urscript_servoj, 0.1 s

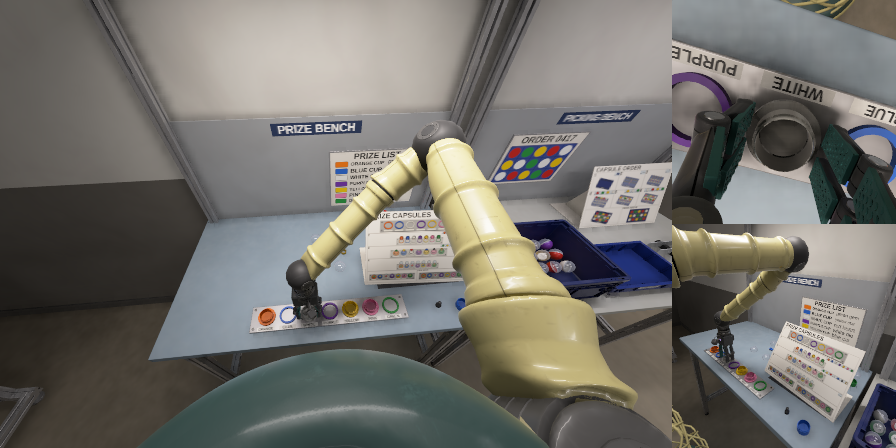R joints 99 15 47 122 74 51 -66, 484 27 37, -1 0 -100, 7 100 0, 58. Torso joints 836. Base. Camera 130 -14 826, 69 -12 -71, -17 -99 0
servoj([1.7275, 0.2602, 0.8124, 2.1364, 1.2883, 0.8866, -1.1539])
rq_move(124)
set_torso([0.836])
set_base([0.000, 0.000, 0.0000])

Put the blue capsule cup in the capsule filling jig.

servoj([1.7362, 0.2624, 0.8153, 2.1422, 1.2968, 0.8879, -1.1566])
